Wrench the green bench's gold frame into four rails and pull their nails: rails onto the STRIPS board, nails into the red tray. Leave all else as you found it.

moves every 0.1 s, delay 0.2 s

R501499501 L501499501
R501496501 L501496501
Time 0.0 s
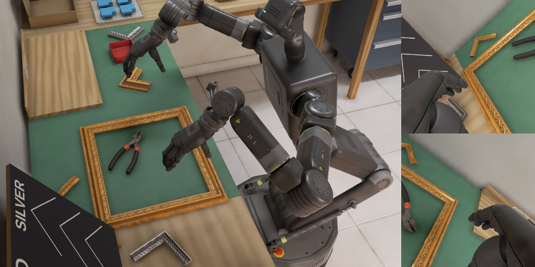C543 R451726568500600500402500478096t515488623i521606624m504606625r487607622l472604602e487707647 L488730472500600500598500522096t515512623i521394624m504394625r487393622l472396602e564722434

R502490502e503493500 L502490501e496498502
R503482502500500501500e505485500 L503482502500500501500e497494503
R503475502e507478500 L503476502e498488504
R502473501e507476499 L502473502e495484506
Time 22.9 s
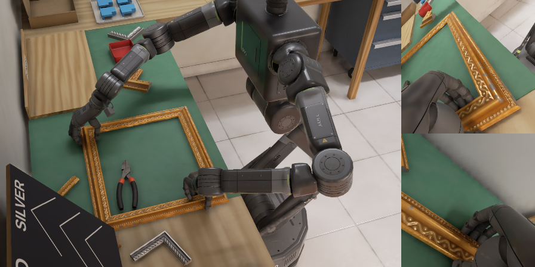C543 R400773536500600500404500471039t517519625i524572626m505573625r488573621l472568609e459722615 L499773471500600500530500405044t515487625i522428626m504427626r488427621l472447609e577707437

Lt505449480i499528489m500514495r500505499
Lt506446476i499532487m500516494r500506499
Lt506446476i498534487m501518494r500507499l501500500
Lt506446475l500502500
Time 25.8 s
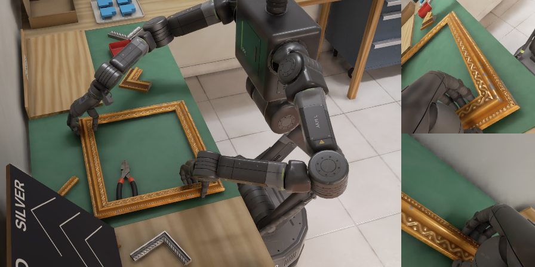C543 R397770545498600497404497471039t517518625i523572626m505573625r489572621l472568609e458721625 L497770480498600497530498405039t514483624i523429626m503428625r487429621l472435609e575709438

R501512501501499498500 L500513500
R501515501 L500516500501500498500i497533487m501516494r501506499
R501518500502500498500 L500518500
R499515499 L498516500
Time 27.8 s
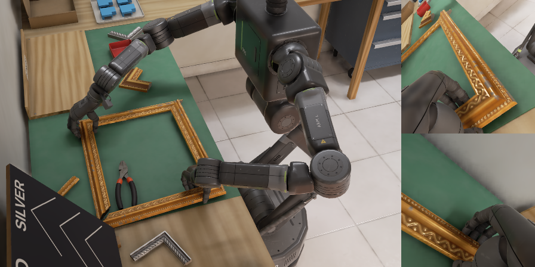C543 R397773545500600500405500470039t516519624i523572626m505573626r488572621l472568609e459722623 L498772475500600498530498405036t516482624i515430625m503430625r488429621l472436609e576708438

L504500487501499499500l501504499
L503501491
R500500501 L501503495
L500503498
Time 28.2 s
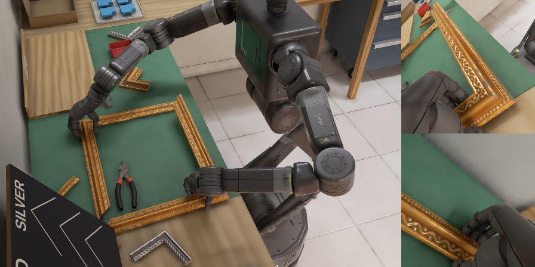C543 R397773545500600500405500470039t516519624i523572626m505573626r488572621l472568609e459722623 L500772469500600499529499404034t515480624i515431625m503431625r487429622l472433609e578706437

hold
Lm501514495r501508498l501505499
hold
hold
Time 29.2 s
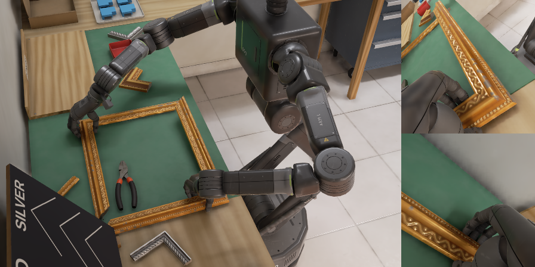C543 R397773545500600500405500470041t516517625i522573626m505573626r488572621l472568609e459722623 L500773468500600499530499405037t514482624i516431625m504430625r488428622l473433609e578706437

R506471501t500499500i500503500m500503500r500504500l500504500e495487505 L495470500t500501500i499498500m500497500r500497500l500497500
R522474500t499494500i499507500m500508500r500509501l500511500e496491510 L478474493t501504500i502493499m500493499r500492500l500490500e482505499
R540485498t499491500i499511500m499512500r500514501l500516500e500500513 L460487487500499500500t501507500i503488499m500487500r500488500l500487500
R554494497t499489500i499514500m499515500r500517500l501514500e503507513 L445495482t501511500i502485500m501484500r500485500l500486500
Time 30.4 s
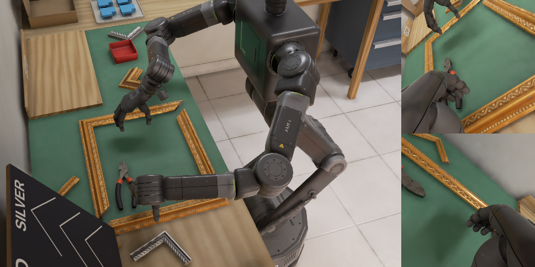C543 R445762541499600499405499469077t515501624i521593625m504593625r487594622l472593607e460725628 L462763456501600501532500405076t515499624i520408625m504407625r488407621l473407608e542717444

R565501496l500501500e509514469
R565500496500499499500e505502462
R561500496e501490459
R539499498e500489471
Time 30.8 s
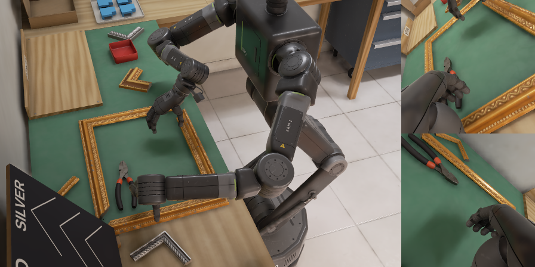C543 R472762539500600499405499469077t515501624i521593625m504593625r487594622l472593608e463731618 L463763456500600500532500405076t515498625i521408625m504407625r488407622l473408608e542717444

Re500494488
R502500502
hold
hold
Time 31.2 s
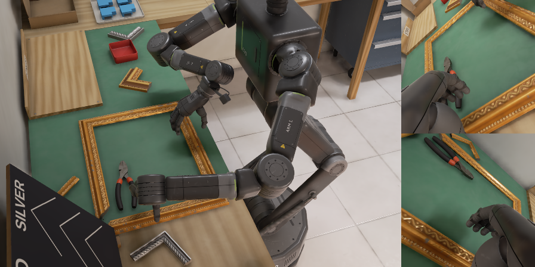C543 R489762538500600499405499468077t515501624i521593625m504592625r487593622l472594607e464728607 L463763455500600500532500405076t515498625i521408625m504407625r488407622l473408608e542717444

hold
R501499500
R501499499 L501498500
R500500500
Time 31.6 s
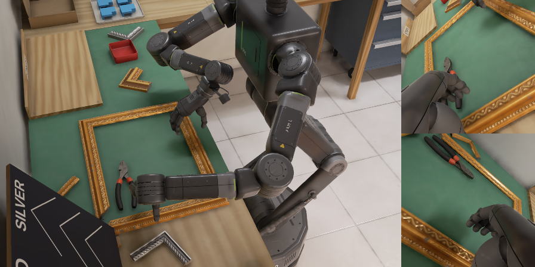C543 R489763538500600499405500468077t515501624i521593625m504592625r487593622l472594607e464728607 L463763456500600500532500405076t515498625i521408625m504407625r488407622l473408608e542717444

L500498501
hold
hold
R503510501501501501500t500505500i500494500m500495500r500495500l500496502e499498497 L500510501t500497499i500506500m500505500r500505500l500505501
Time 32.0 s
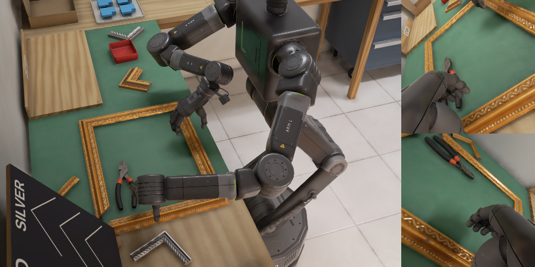C543 R489763537500600499405500468077t515501624i521593625m504592625r487593622l472594607e464728607 L463763455500600500532500405076t515498625i521408625m504407625r488407622l473408608e542716444

R504521501e499497496 L500522501500500501500
R503525501t500505500i500494500m500495500r500495500l500496501e500501499 L500527501t500496500i500506500m500505500r500505500l499505500
R501522502500501500500t500505500i500494500m500495500r500495500l500494500e502505503 L500522501t500494500i501506500m500505500r500505500l499500499
R501514502t500505500i500494500m500495500r500495500l500494500 L501513502t500494500i501506500m500505500r500505500l499500499
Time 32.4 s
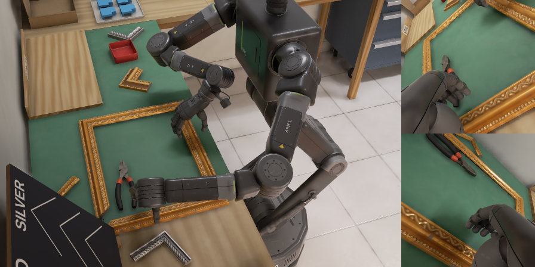C543 R489767537499600500405500468069t515504624i521588625m504589625r487590622l472591609e463728606 L462767456500600500532500405069t515496624i520413625m504411625r488411622l474414610e542718445

Rt500505500i500495500m500495500r500495500l500495500 L501504502t500495500i500505500m500505500r500505500l500503500
Rt500505500i500495500m500495500r500495500l500494500 Lt500495500i500505500m500505500r500505500l500505500
Ri500495500m500495500r500495500l500494500 Lt500495500i500505500m500505500r500505500
Rt500505500i500495500m500495500r500495500l500495500 Lt500495500i500505500m500505500r500505500l500504500
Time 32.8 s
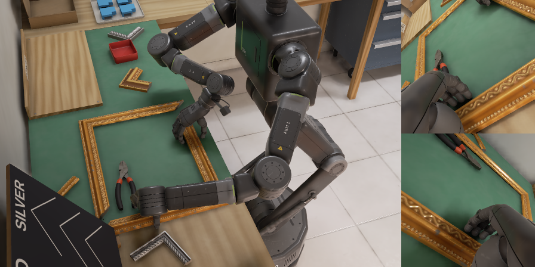C543 R489773538499600500405500469058t515509624i521581625m504583625r487584622l472583609e464729607 L462773456500600500532500405057t515490624i521420625m504416625r488417622l473416609e542721446

R500500501t500505500i500495500m500495500r500495500l500494500 Lt500495500i500504500m500505500r500505500l500504500
Rt500505500i500495500m500495500r500495500l500494500 Lt500495500i500504500m500505500r500505500l500504500
Rt500505500m500495500r500495500l500495500 Li500504500m500505500r500505500l500504500
Rt500505500i500501500m500495500r500495500l500495500 Lt500495500i500504500m500505500r500505500l500504500
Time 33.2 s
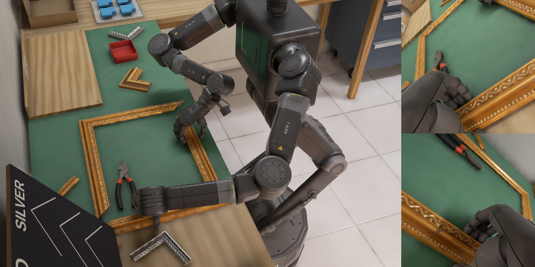C543 R490773537500600500405500469048t515513624i521576625m504577625r487577622l472576609e464729607 L462773456500600500532500405047t515486624i521425625m504423625r488423622l473422609e542721446

Rt500501500i500499500m499500500r500495500l500499500 Lt501493500i500503500m500501500r500501500l500504500
Rt501517498i500492499m500497499r500498499 Lt502476495i499510498m500504498r500503499
Rt502533492i499484497m500493498r500496499 Lt503462488i499518495m500508497r500506498
Rt504544485i499479494m501489496r501494499 Lt504458485i499521494m500511496
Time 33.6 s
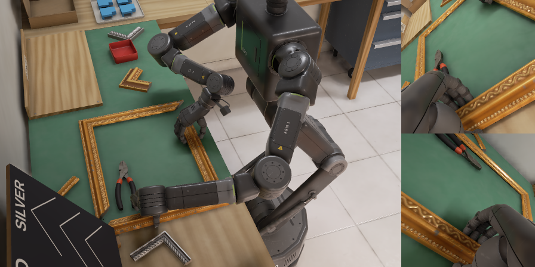C543 R490773537500600500405500469044t515514625i521574625m504573625r487572622l472570609e464729607 L462773456500600500532500405043t515485625i521427625m504427625r488427622l473427609e542721446

Rt504541486 Lt504458485i500523494m500514497l500502500
Rt504543484i500476493m500486496r501493498l500497500 Li500523493l500503500
R499500501m500486496r500493498
R496500500500499500500 L500500503500501500500m501513496
R493500498500497500500 L499500504
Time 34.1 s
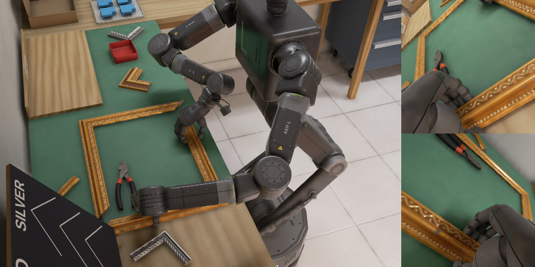C543 R490773538500600500405500469040t515518624i521572625m504573625r488573622l472570609e464729607 L462773456499600500532500405040t515482624i521427625m504427625r487426622l473430609e541721446

R491500497500496500500 L499500505500502499500
R489500496499496500500 L499500507500502499500
R489500495499496500500i499479494m501489497 L499500508500503500500
R489500494499496501500 L499500509501503500500
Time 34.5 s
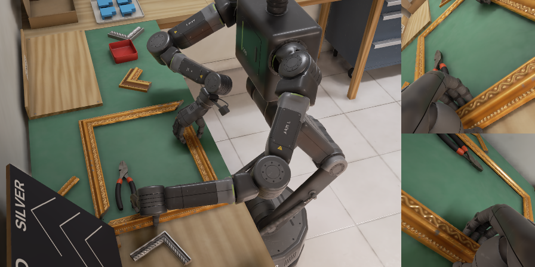C543 R488773537500600501406500466040t515516625i521570625m504571625r487570621l472568609e463728608 L462773455500600500531500405040t515483625i521428625m504428625r487428621l473431609e541721446

L500500504t503456484i499521494m500511497
hold
hold
hold
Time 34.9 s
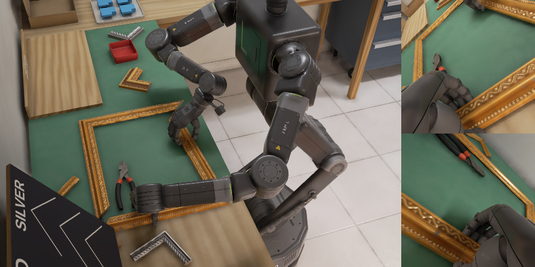C543 R484773535499600500408499461040t515516624i521571625m504571626r487571621l472568609e462726610 L462773457500600500528500404040t515483625i521429625m504428625r488428621l473431609e540721446

R505500505500502499500t505545484m500488496r500496500 L501500501
R510500508500504499500 L502500500500499500500
R514500511500505500500 L503500499500498500500
R515501511500505500500t505544484i499478493r500494499e504506495 L504500498
R515500511500504500500 L504500498500498500500
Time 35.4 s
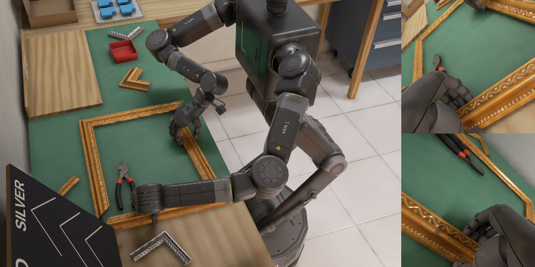C543 R486773537500600500407500463040t515517624i521571626m504572626r487572622l472568609e462727610 L462773457499600500528500404040t515482624i521428625m504427625r488427621l473431609e540721446

R514500510500504500500 L503500498500498500500
R509500507 L502500499500498499500
hold
hold
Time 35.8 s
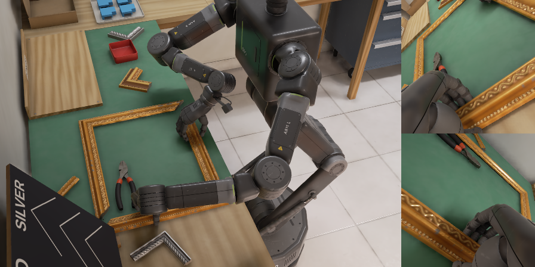C543 R491773541499600500405499469040t516517624i520572626m504572626r487571622l472568609e464730608 L463773456499600500530500405040t515482624i521428625m504427625r487427621l473431609e542721446

hold
Rt501523495i500488497m501493498r500497500 L501499501t501477495i500511498m500506498r500502500
R501498501t499500500i500499500m500499500r500499500 L501498501t499500500i500501500m500501500r500501500
R501493501t500499500i500501500m500501500r500501500l500501500 L501493501t500501500i500499500m500499500r500499500l500499500
R501486502t500499500i500502500m500502500r500502500l500502500 L500486501t500501500i500499500m500498500r500498500l500498500
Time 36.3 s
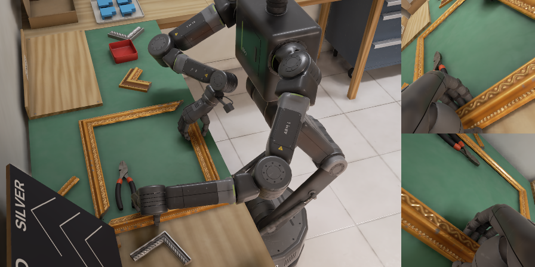C543 R492773541499600500405499470040t516517624i521572626m504572626r487571622l472568609e464730608 L463773456500600500531500405041t515483624i521427625m504427625r487427621l473431609e542721445

R499477502t500500499i500502500m500503500r500503500l500503500e492483494 L498476502t500501500i500498500m500498500r500497500l500497500
R494472503500498500500t500499500i500502500m500503500r500503500l500504500e485468496 L496471504500498500500t500504500i500496500m500496500r500495500l500493500
R478477509500486500500t500495500i500507500m500507500r500508500l501511500e476454524 L486476509500487500500t500507500i500490500m500491500r500491500l500488500
R462488516500473499500t499494500i500509500m500508500r500510500l501512500e475454561 L476486513499474500500t500505500i500492500r500492500
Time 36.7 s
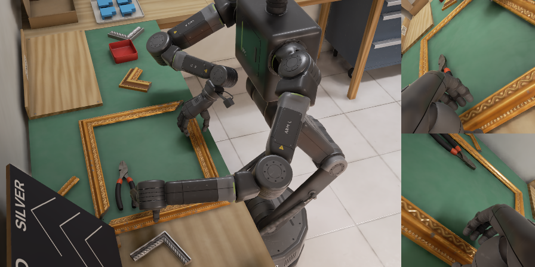C543 R492767541499600500405499469045t516515624i521574626m504575626r487574622l472570609e463728607 L462767457500600500531500405045t515485625i521425625m504425626r487424621l473428609e542719445

R454495523500466499500t499496500e485465585 L468494519499466500500r500496500l500494500
R455498526500464500500t499499500l500505500e499474588 L465497520500464501500t501500500m500499500l499496500
R460499527500463500500m500501499l500504500e508474582 L465499520500464501500
R467500528499463500500t500501500e514472569 L466500519500464501500t500499500
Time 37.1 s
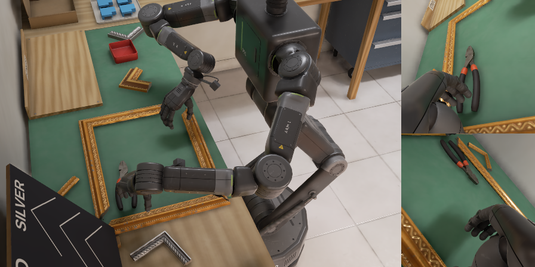C543 R477762548500600501423501436059t516509624i521583626m504583626r487583622l473583609e455710627 L451762462501600499565499424059t515491625i521417625m504416626r487416621l473416609e541718444

R476499530499464500500t500501500l500501500 L466500519500465501500
R483499531499466500500 L466500518500466501500
R490499531499469500500 L468499518500469501500
R496500531499471500500 L471500517500471501500
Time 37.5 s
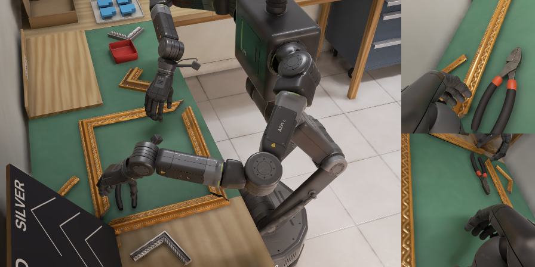C543 R464762560500600501466501406059t515510624i521584626m504583625r487584622l473586609e460699657 L437762470500600500594500465058t515490625i521417625m504416626r487416621l472414609e536719447

R501500531500471500500 L472499515499471500500
R504500532500471500500 L471500515499470500500
R507500532500471500500 L471499516500471500500
R507499523500479500500 L481499511500480500500
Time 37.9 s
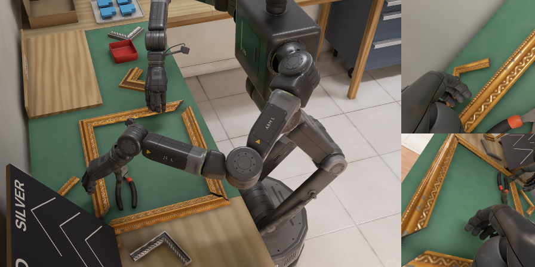C543 R463762573500600500508500400058t515510624i521584626m504583625r487584622l473586609e466691669 L424762477500600500600500507058t515490625i521417625m504416626r487416621l472414609e525721454

R504499510500490500500 L493499505499491500500
hold
L502499499500500501500
L501499499
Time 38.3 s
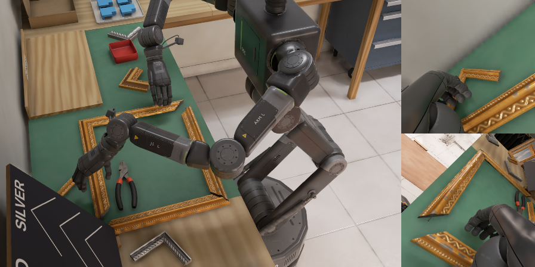C543 R464762581499600499531500405058t515510624i521584626m504583625r487584622l473586609e470692675 L417762481501600499595499531058t515490625i521417625m504416626r487416621l472414609e515722462

hold
hold
R503510499 L501511500
R505521498500500499500 L502522499501501500500e502506502
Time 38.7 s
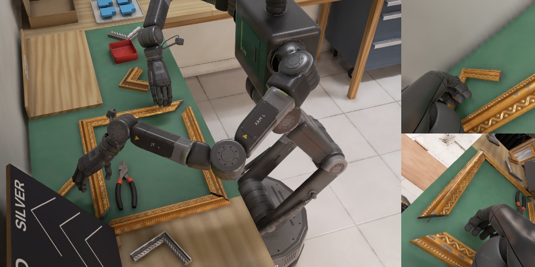C543 R464762580500600500531500405058t515510624i521584626m504583625r487584622l473586609e470692675 L417762480500600500595500531058t515490625i521417625m504416626r487416621l472414609e516722462

R504526498 L502527499e503508502
R502523499 L501521498500500500500
R502514500 L501514500
R501504500 L501504500
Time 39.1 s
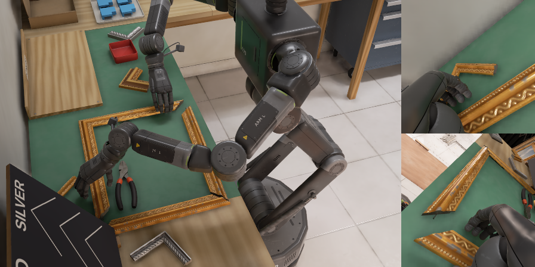C543 R465771580501600500531500405058t515510624i521584626m504583625r487584622l473586609e469695673 L418771480500600500595500530058t515490625i521417625m504417626r487416621l472414609e517724463

hold
hold
hold
Ri501499499 Lm501500500
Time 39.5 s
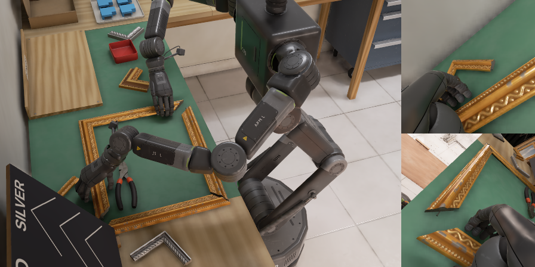C543 R466773580501600500531500405058t515510624i521584626m504583625r487584622l473586609e468697672 L418773480500600500595500530058t515490625i521417625m504416625r487416621l472414609e517726463

Rt500505500i500496499m500495500r501495500l500495500 L501500500t500495500i500505500m500505500r500505500l500504500
R501500500i500495500 Lm500505500
Ri500495500m500495500r500495500l500496500 L501501501i500505500m500505500r500505500l500504500
Rt500505500i500495500m500495500r500495500l500496500 Lt500496500i500505500m500505500r500505500l500504500
Ri500495500m500495500r500495500l500495500 L501501500t500496500i500505500m500505500r500505500l500504500
Rt500505500i500496500m500496500r500495500 Lt500496500i500505500m500505500r500505500l500504500
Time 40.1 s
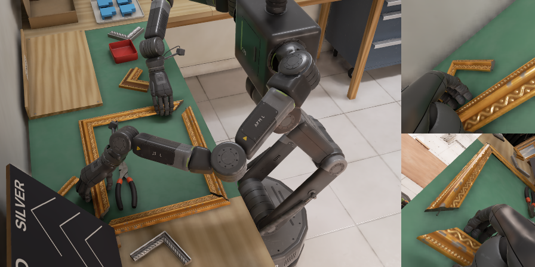C543 R466773580500600500531500405050t515513624i521578625m504578625r488578622l473581609e468696672 L418773480500600500595500530050t515486625i521422626m504421625r487422622l472419609e517726463

Rt500505500i500496500m500495500r500495500l500495500 Lt500495500i500506500m500505500r500505500l500504500
Rt500505500i500496500m500495500r500494500l500495500 Lt500500499i500506500m500505500r500505500l500504500
Rt500501500i500501500m501500500r500499500l500495500 Li500506500m500501500r500499500l500504500
R501501500t501517497i500494499m501497499r500497499 Lt500499500i500507500m500499500l500504500
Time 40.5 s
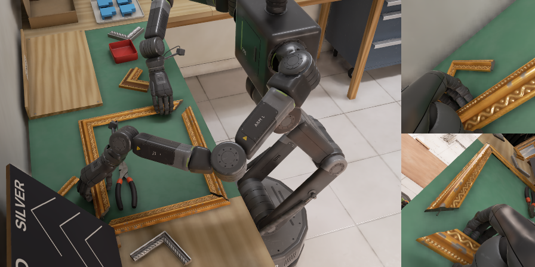C543 R466773580500600500531500405044t515514625i521573625m504573625r488573622l473574609e468696672 L417773480500600500595500530043t515485625i521426626m504427626r487427622l472425609e517726464

Rt502533492i500486497m500493498r500495499 Li500507499l500505500
Rt503544485i499479494m500489496r500494498 Lt501490499m500504499r500501500l500505500
R501500500500500500500r500493498 Lt502473495i499514496m500508498r500503499
Rt504543485i499477493m500487496l500497500 Lt504460488i499522493m500512497r500505499
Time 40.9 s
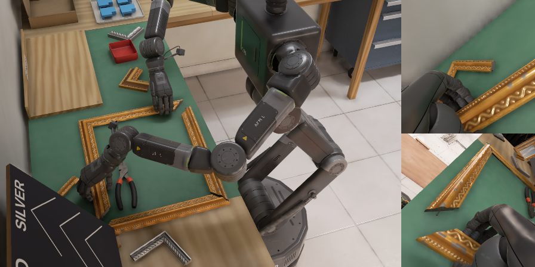C543 R466773580500600500531500405041t516517624i521572625m504572625r487572622l472571609e468697672 L417773480500600500595500530044t515486625i521428626m504426626r487426622l472430609e517726463

Lt504458486i499525492m501513496r500505499
R500500501500500500500l500498500 L500501500t504457485i499527491m501514495l500502500
R498501503500499500500 L498501499500501499500r501505499
R497501504 L495501498500502499500
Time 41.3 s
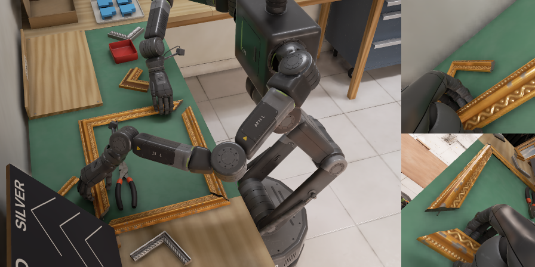C543 R466773580501600500532500405040t515517624i520572625m503572625r487572622l472568609e468697672 L417773480500600500595500530040t515483624i521428626m504428625r487428621l472433609e517726463

R497501505500499500500 L493501497500502500500m500514496
R497501506500498500500 L492501497500502500500
R498501508 L493501495
R499501507501499500500 L494501494499501500500t502455484i500524492m501511496
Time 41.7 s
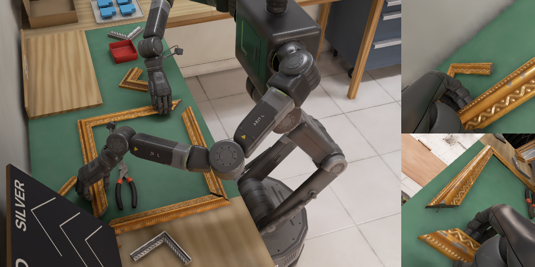C543 R464773580500600499533499406039t516518624i520573625m503573625r487572622l472568609e469697672 L415773480500600501596500527039t516484625i520430625m504430625r488430621l472434609e515725465

hold
Rt501541485i501475493m501486496r501494499
hold
hold
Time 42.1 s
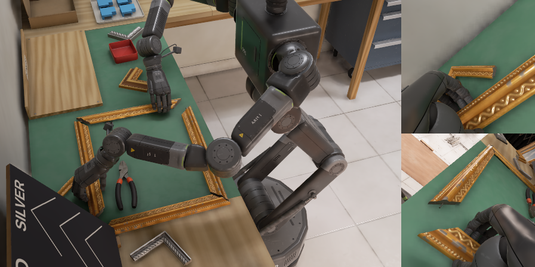C543 R463773582500600500535500406039t517518624i520573625m503573625r487572622l472568609e470697674 L413773479501600500597499526039t516484625i520430625m504430625r488431621l472434609e513724466

L501501500500499500500
R502501502500501500500
R502501502500502500500 L501501501500498500500
R502501502501503500500 L501501501500498500500
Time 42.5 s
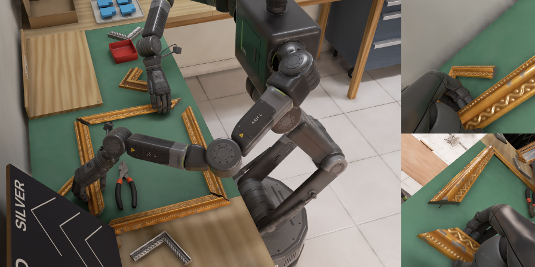C543 R463773582500600499534499406039t517518624i521573625m503572625r487572622l472568609e470697674 L413773479500600500596500526039t516484625i520430626m504430625r488430621l472434609e513725466

R502501502 L501501501500498500500
R502501502501502500500 L502501501500498500500
Rt500541485r501493498
hold
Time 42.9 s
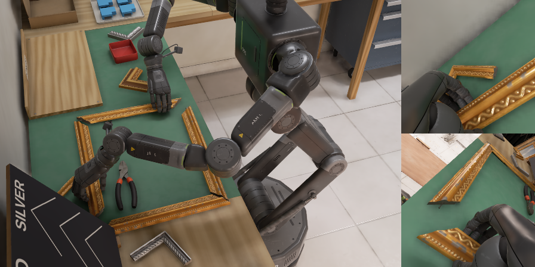C543 R464773583500600500531500405040t516518624i521573625m503573625r487572622l472568609e470697675 L413773479500600500596500529039t515484625i520430626m504429625r488430621l472434609e513725466

hold
R502500501t499522495i499488497m501493498r500497499 Lt501476495i500513497m500507498r500502500
R502499501t501500500i500499500m500499500r499500500 L501499501t500501500i500501500m500501500r500501500
R502495501500500500500t500499500i500501500m500501500r500501500l500501500 L501493501i500499500m500499500r500499500l500499500
R501489501t500499500i501502500m500502500r500502500l500502500 L502484500t500501500i500498500m500498500r500498500l500498500
R500478499i500502500m500503500r500503500l500503500 L504472498t500500499i500498500m500497500r500497500l500497500
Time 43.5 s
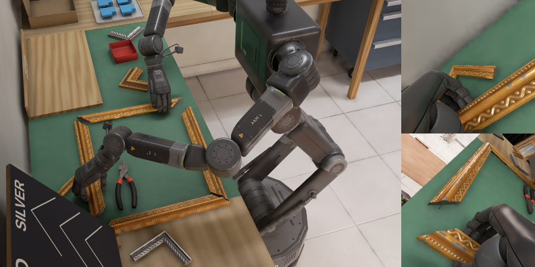C543 R464773583500600500530500405043t516515625i521573625m504573626r487572622l472568609e471697675 L413773480501600500595499530043t515487625i520429626m504429626r488429621l472434609e513725466

R498471495500502500500t500499500i500503500m500503500r500503500l500504500 L511467495500502500500t500501500i500498500m500497500r500497500l500496500
R487475482500510500500t500494500i500508500m500507500r500508500l500513500 L530471487500508500500t500504500i500492500m500492500r500491500l500487500
R475485468500520500500t499490500i500513500m500512500r500512500l500518500e483489477 L550479478500514500500t500507500i500488500m500488500r500486500l499481500e547491459
R466493456500527500500t499487500i500516500m500515500r500515500l501517499 L562485472500517500500t500510500i501485500m500485500r500483500l500483499
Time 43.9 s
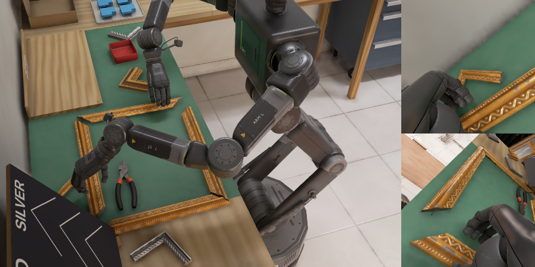C543 R463764582500600500528500404047t516514624i521577625m503577626r487576622l472572609e471694676 L416763479500600500596500527047t515488624i520426626m504425626r488426621l473430610e514722463

R462497451501530500500t499491500i500509500 L565486471501518500500t500513500i501484500m500484500r500484500l501486497
R460500450500532500500l500505498 L566486472501518500500t501515500i500483500m500483500r500483500l501488495
R460499450499532501500t500499500m501501500 L565485473501518499500t501514498i500488499m500485499r500490500l500488494
R459499450499532501500 L565485474500518499500i500491498r500492500
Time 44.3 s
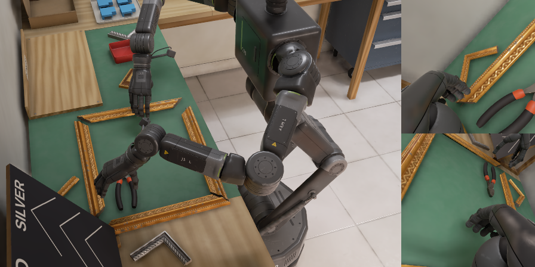C543 R448762564501600501489501401076t515501625i521592626m503592626r487592622l473590609e462690663 L441756467500600500600500504080t515501625i521406626m504405626r488404622l473407608e537718446

R459500450500532501500e484506443 L560486476500517499500l499493497
R459501451500532501500e488507440 L539491484501511500500l499494497
R458500450500532501500e493508436 L515496494l499496498
R457500450500532501500e499509433
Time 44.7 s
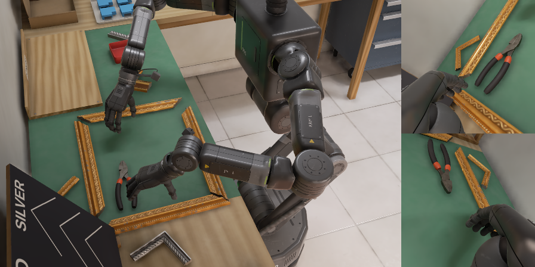C543 R430762543501600500446501416076t515501625i521592626m504593626r487592622l473592608e454692642 L466751456500600499598500480096t516512623i521394624m504394625r488394622l473398604e564708437

R459501453500531501500e505510430 L499499502500500499500
R464500458500528501500e510509431
R470500463500524502500
R475499469500520502500
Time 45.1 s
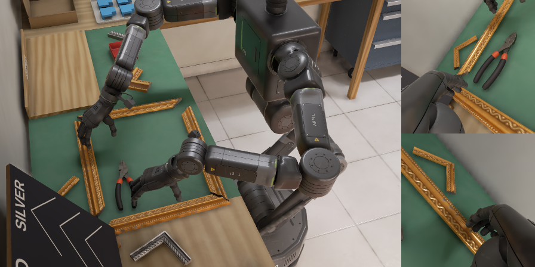C543 R413763522501600500415501448076t515501625i521592626m504593626r487592622l473592608e453695614 L467750455500600500598500478096t515512623i521394624m504393625r488393622l472396602e568706437

R485499482500513501500 L501498501
hold
hold
hold
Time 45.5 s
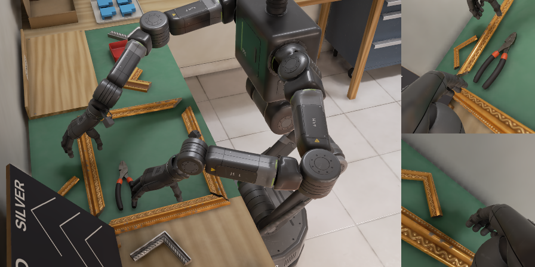C543 R404762511501600500405501470076t515501625i521592626m504593626r487592622l473592608e459698591 L468750455500600500598500478096t515512623i521394624m504393625r488393622l472396602e568706437

hold
hold
hold
hold
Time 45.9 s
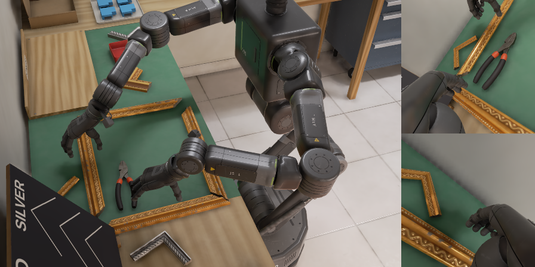C543 R404763512500600500405500470076t515501625i521592626m504593626r487592622l473592608e459699591 L468750455500600500598500478096t515512623i521394624m504393625r488393622l472396602e567706437

hold
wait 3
R502510500t500501500i500499500m500499500r500499500l500497501e504513499
R503522499t500504500i500496500m500495500r500495500l500494501e507523497
R503527500l500495501e508526495
